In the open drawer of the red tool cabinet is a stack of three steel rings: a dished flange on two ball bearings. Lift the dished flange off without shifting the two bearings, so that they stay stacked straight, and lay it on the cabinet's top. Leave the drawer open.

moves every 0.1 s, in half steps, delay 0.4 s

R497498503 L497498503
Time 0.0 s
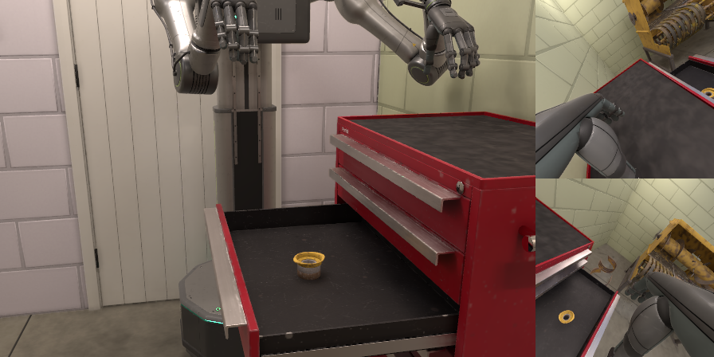C515 R489501515499600500521500402114t518487647i525624648m505625649r485625645l467623622e453514581 L611513567500600500479500598114t518513647i525376648m505376649r485375645l467377622e631512654

hold
Ri501500500r500488501l500497501
Ri502500500m502500500r500451492l502474508 L498496501
Ri503500500r502430465l507437495
Rm502500500r503439437l509428462
Rr503471444l505454445
Rm501500500l502486455
Rl500500480
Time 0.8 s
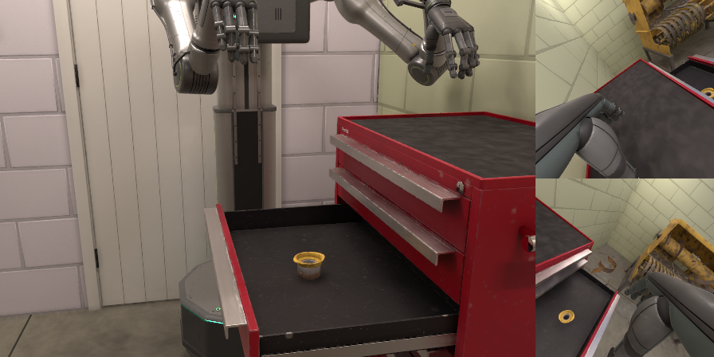C515 R489501515499600500521500402114t518487647i527624649m506625649r485577636l469594630e453514581 L611513567500600500479500598114t518513647i525376648m505376649r485375645l467377622e631512653

Rr500500498l501500494
R496504501r500500499 L497504503
R496518501r500500499l501501499e498518499 L497518503e495522497
R496536501e500536500 L497536503e495540497
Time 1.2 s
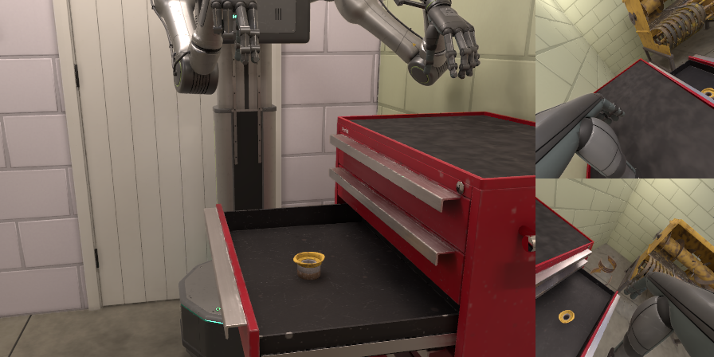C515 R489501515499600500521500402114t518487647i528624648m507625649r488548580l474546574e453514581 L611513567500600500479500598114t518513647i525376648m505376649r485375645l467377622e631512653

R499552502l500500499e501552502 L496552501e495556497
R498558501e501556502 L498558501e493560498
R498556501e500554500 L498554501e495558497
R496544501e498546494 L499542502e500548494
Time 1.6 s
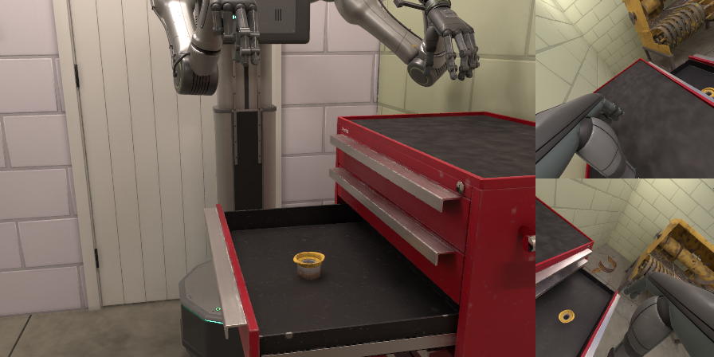C515 R488504515499600500522500402114t518487647i528624648m508625649r488548579l475547572e453517582 L611515567500600500479500598114t518513647i525376648m505376649r485375645l467377622e631515654

R497524503e500530492 L497522503e502530491
hold
hold
hold
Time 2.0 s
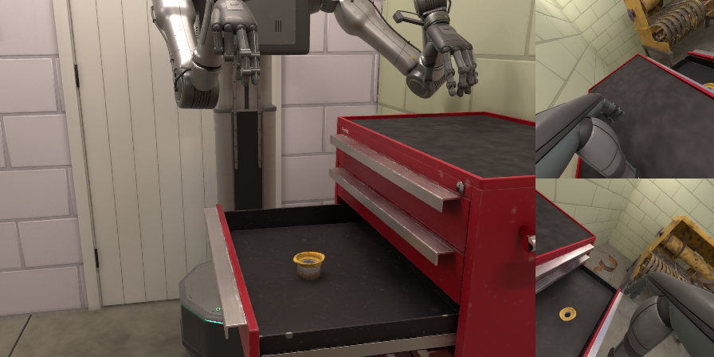C515 R489514514499600500522501402114t518487647i528624648m508625649r488547579l474546571e453526582 L611525567500600500479500598114t518513647i525376648m505376649r485375645l467377622e631524654

hold
R508514498t500503501i500494501m500497500
R519532495t500507501i500491501m500493500
R538558489500498500500t500510501i500489500m500490500
R551580483500496500500t500511500i500489500m500489500
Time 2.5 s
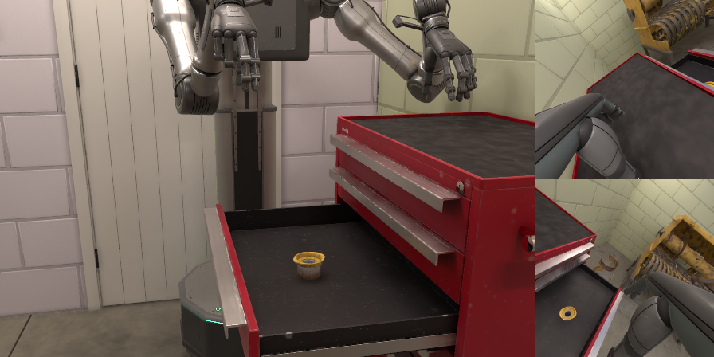C515 R489515515499600500521500402114t518487647i528624648m508625649r488547579l474546571e453528581 L611526567500600500479500598114t518513647i525376648m505376649r485375645l467377622e631526653

R561598481499492498500t500510500i500496500m500489500
R565610480498492499500t500504500i500496500m500495500
R567616479498490499500t500504500i500497500m500495500
R567620479498490499500t500504500i500498500m500499500r500500499
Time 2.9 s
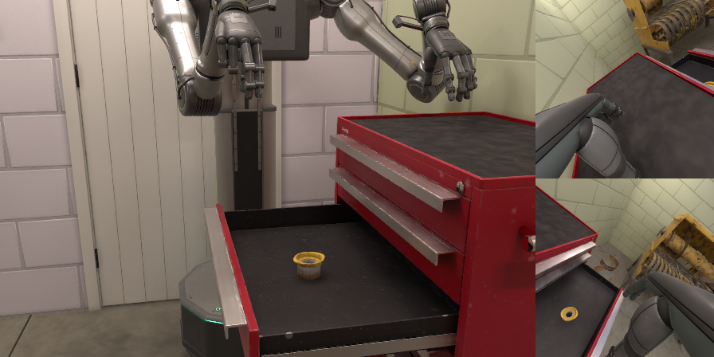C515 R493521513499600501522501402101t518496648i528613649m507616649r488547579l474546571e458530586 L611526567500600500479500598114t518513647i525376648m505376649r485375645l467377622e631526653

R565620480498490499500t500514500i500495500m500494499r500501497l501501498
R563624480498490499500t500501500i500499500m500499500r500501500l501500500
R560624483498490499500r500500501
R556626484498490499500
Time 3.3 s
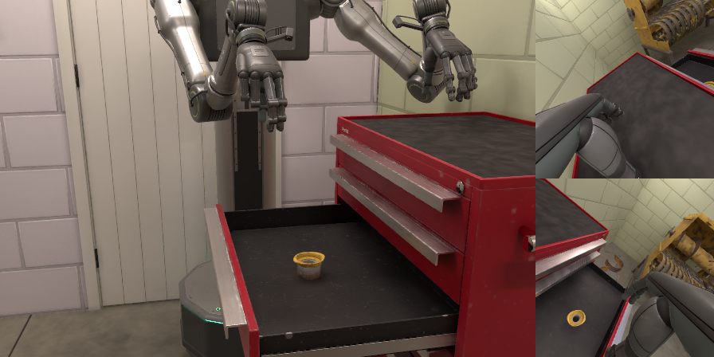C515 R506542509499600501528501404086t518504648i528607649m507607649r488547579l474546571e463535594 L611526567500600500479500598114t518513647i525376648m505376649r485375645l467377622e631526653

R548630486498490499500
R542630488497492497500
R533626491499494496500
R523616493
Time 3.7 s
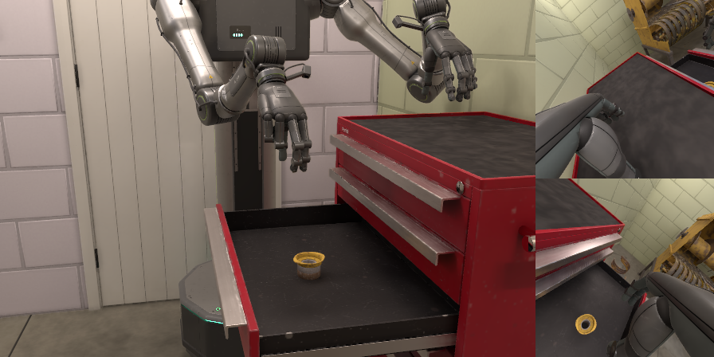C515 R515560505499600501533501406082t518506648i528605649m507606649r488548578l475546571e467537599 L611526567500600500479500598114t518513647i525376648m505376649r485375645l467377622e631526653

R513594496498498499500
R504570499
R500540500
hold
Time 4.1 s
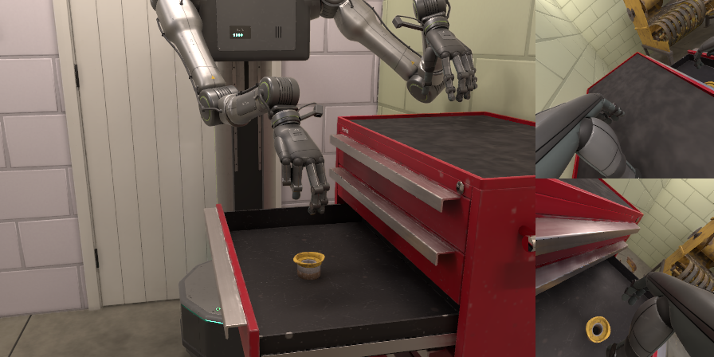C515 R523582503500600501537501407083t518505648i528606649m507606649r488548579l475546571e468537599 L611526567500600500479500598114t518513647i525376648m505376649r485375645l467377622e631526653

hold
hold
R496498501
hold
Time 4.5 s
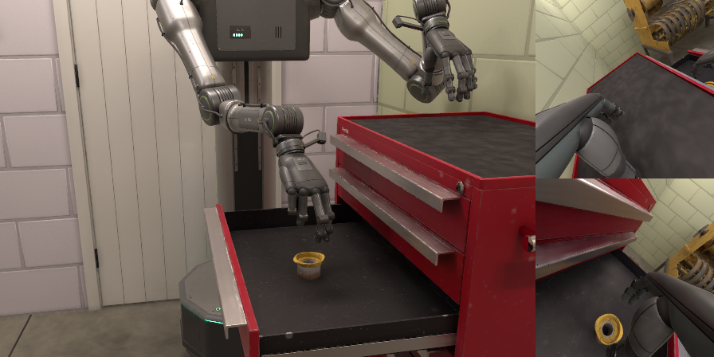C515 R524594502500600500538500407083t518505648i528606649m507606649r488548579l475546571e468537599 L611526567500600500479500598114t518513647i525376648m505376649r485375645l467377622e631526653

hold
hold
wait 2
R497496503
hold
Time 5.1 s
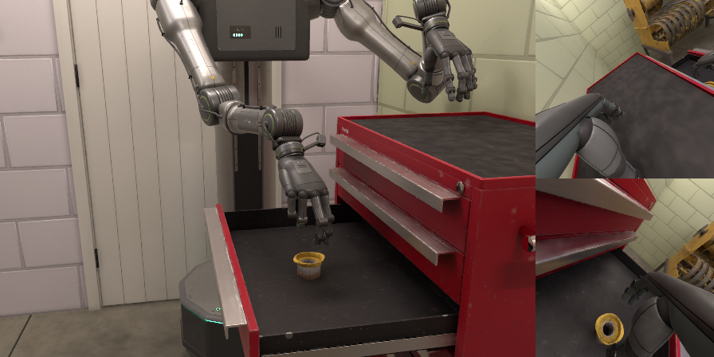C515 R524594502500600500538500407083t518505648i528606649m507606649r488548579l475546571e467537599 L611526567500600500479500598114t518513647i525376648m505376649r485375645l467377622e631526653

R497496503
R497496503
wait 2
R498510501t500501500i500499500m500498500
R498526501t500502500m500499500
R496548499502500499500t500506500i500498500m500497500r500500498l500500498
R496560499t500502500i500498500r500501500l499500500
R496560501t500503500l500500499
R499550502t500499500r500500501l500500501
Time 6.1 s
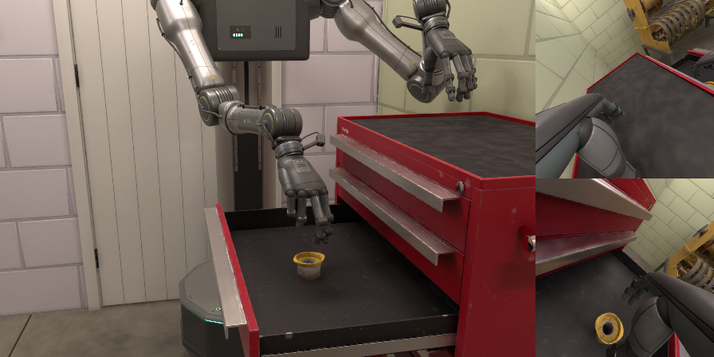C515 R524595502500600500538500407082t518505648i528605649m507606649r488548579l475546571e467537599 L611526567500600500479500598114t518513647i525376648m505376649r485375645l467377622e631526653

R499538502
R499528502
hold
R497506503
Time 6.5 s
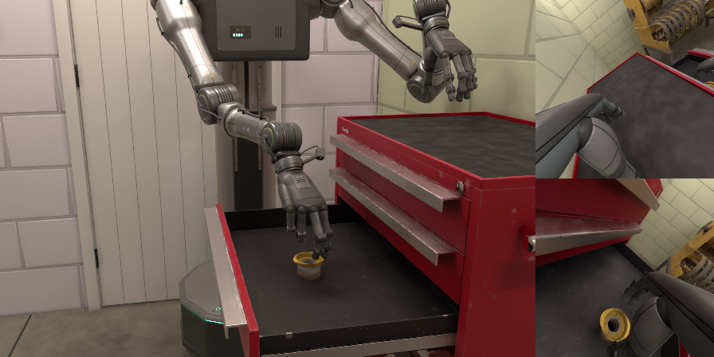C515 R523605502500600501538501407077t518509648i528603649m507603649r488548578l474546570e467535596 L611526567500600500479500598114t518513647i525376648m505376649r485375645l467377622e631526653

hold
Rt500501500i500499500m500498500
Rt500504500i500496500m500495500
Ri500496500m500495500
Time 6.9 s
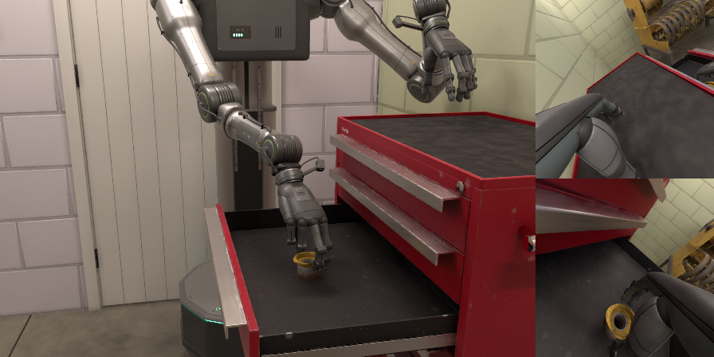C515 R524610502500600501538501407077t518508648i528603649m507603649r488548579l474546571e467534595 L611526567500600500479500598114t518513647i525376648m505376649r485375645l467377622e631526653

Rt500504500i500496500m500495500
Rt500504500i500495500m500495500
Rt500504500i500495500m500495500
Rt500504500i500495500m500495500
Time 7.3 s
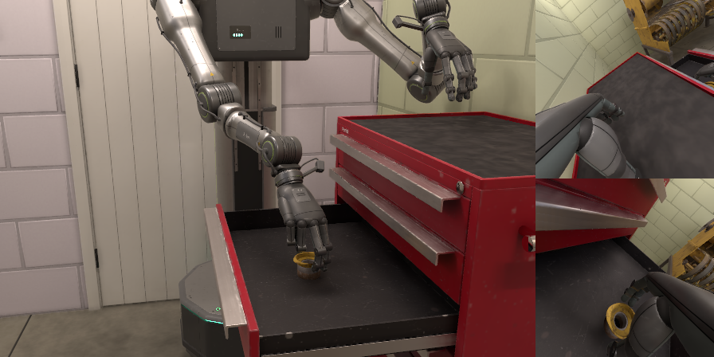C515 R523610502500600501538500407073t518510648i528601649m507600649r488548579l474546571e467534595 L611526567500600500479500598114t518513647i525376648m505376649r485375645l467377622e631526653

Rt500504500i500495500m500495500
Rt500504500i500495500m500499500
Rt500499500i500495500
Rt500501500i500499500m500499500
